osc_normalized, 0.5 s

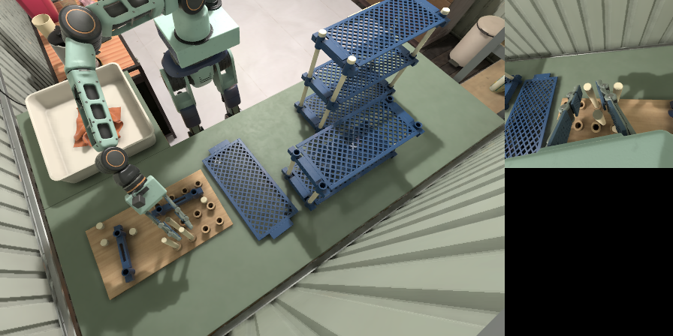R 650 -385 952, 74 20 -64, 26 -97 0, 35. Base. Camera 887 -286 1738, -34 23 -91, 53 84 1

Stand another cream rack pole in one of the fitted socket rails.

[-0.001, 0.000, 0.001, 0.002, -0.001, -0.008, 1.00, 0.000, 0.000, 0.000]
